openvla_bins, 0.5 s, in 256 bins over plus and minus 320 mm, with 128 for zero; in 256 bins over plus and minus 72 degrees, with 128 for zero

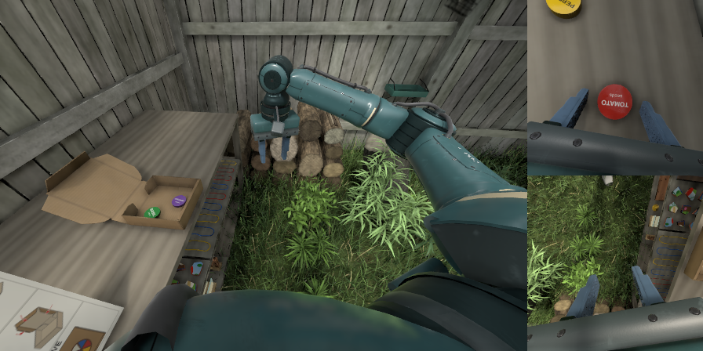R 28 -54 529, 1 72 69, -97 17 -17, 50. L -790 523 261, -22 93 29, -89 -32 33, 78. Base. Camera 1406, 0 -73 -69

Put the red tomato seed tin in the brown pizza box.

128 128 128 128 128 128 117 127 131 128 128 128 128 87 128 128 128
